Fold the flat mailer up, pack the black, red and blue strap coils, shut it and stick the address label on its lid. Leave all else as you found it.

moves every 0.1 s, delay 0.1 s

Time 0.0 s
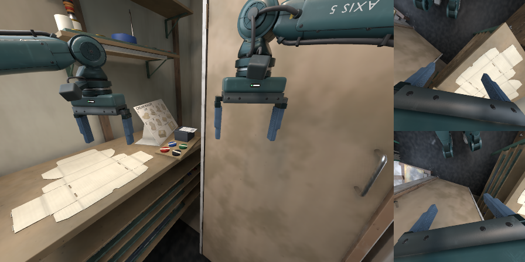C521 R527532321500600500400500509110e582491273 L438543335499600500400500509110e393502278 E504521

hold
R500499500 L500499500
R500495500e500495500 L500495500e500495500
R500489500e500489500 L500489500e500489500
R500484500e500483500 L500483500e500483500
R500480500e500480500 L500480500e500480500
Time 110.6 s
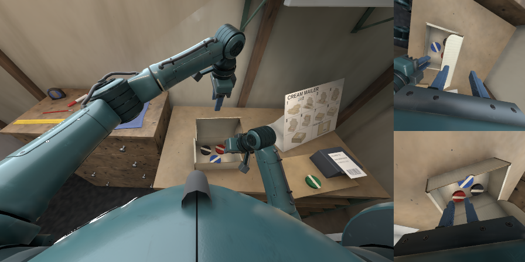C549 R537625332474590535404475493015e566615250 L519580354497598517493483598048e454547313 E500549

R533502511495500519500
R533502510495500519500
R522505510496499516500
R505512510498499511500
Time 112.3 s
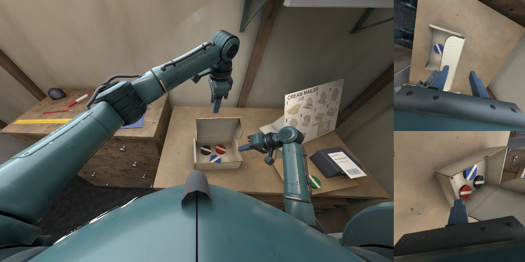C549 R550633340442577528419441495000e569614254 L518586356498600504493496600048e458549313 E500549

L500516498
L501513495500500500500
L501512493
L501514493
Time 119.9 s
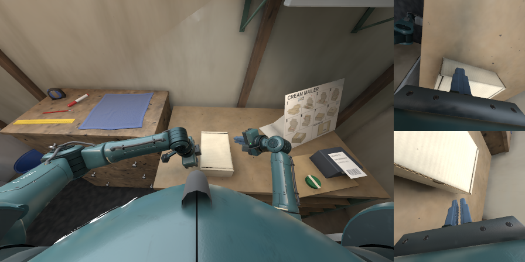C549 R551629350457559568468419550016e560617238 L498631327530594516489487599000e409581295 E500549

R532473458516512509500 L494471536493503484500
R527478465515511507500 L496476531494503485500
R520484475511508505500 L497483523496502489500
R511492487506504503500 L499492511
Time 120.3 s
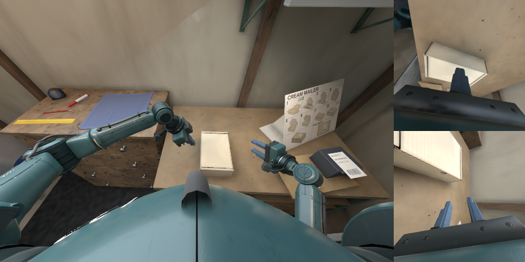C549 R563619334464538585485407535036e556614217 L496620340549587505492499600000e406577295 E500549

hold
L501500500500500500500
L500500500
hold
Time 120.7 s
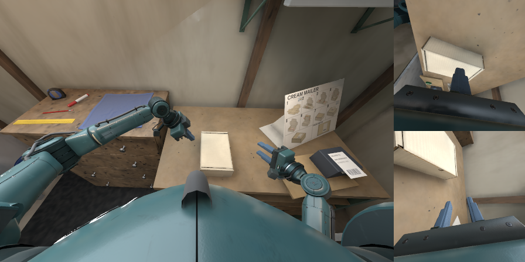C549 R565617332465534587487406532036e556614215 L496618342552586504493500600000e406577296 E500549

hold
R501498502501501500500
R504494505504502500500
R507489509507504500500
R511484512510506500500
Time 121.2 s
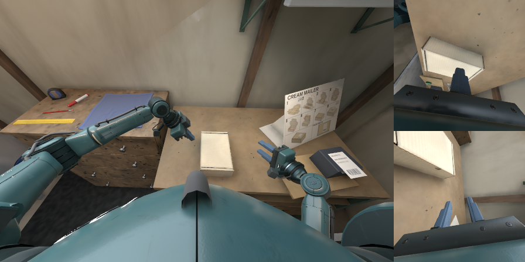C549 R566615334467530590488404527036e555614216 L496618342551586504493500600000e406577295 E500549

R516479514513509500500e499501503
R522476515516511500500e502501503
R528473515517514500500e501501504 Le498497501
R534471513518517500500e499501506
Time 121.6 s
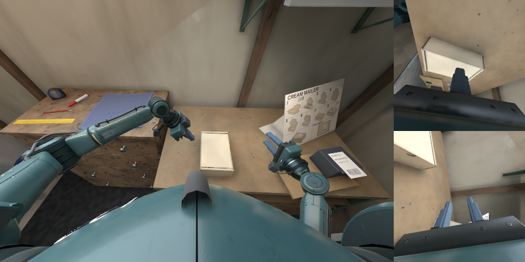C549 R575605340482509598491401508036e555615218 L496618342551586504493500600000e406577296 E500549

R540471510518520500500e499501506
R547473506517523501500e499502507
R552477500515526502500e499502507
R557482494513529502500e499502507
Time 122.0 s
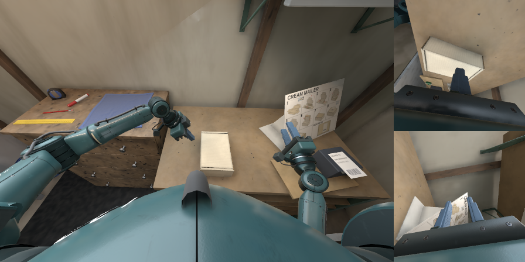C549 R594594342514485598492401486036e555615221 L496618342551586504493500600000e406576296 E500549

R559489488510531503500e499501508
R559497482507532505500e499501508
R557506476504532507500e498501508
R554515471500532509500e498502508
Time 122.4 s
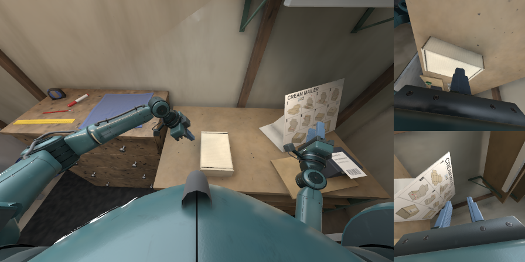C549 R619592335556478580491403479036e555616224 L496618342551586504493500600000e406576296 E500549

R547522468497531510500e498502508
R540528467494529511500e499501508
R532532467492527512500e499501508
R525534467491524513500e499501508
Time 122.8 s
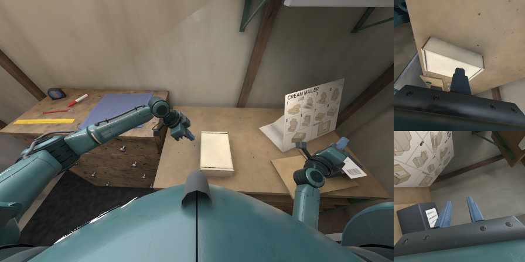C549 R636603322586494550500401488036e554616227 L496618342551586504493500600000e406576296 E500549

R518534469491521513500e499501507
R512532472491518513500e499500506
R506527477491515511500e499500506
R503523480492512510500e499500505
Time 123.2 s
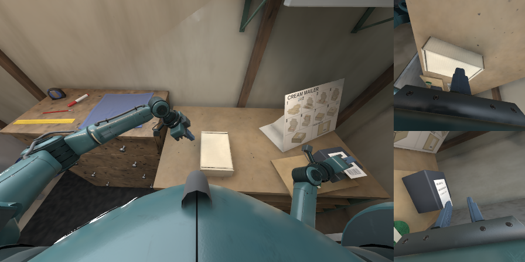C549 R642617310595516525517401499036e554617229 L496618342551586504493500600000e406576296 E500549

R501518485494508508500e500501503
R500513490496505506500e500501502
R500507495498503503500e500500502
hold
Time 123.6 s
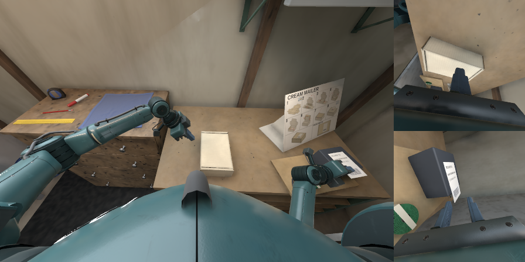C549 R642622306595526516526403504036e554617230 L496618342551586504493500600000e406576296 E500549

hold
hold
R508506500500500499490
R516513499500500498500
R524515500500500497500
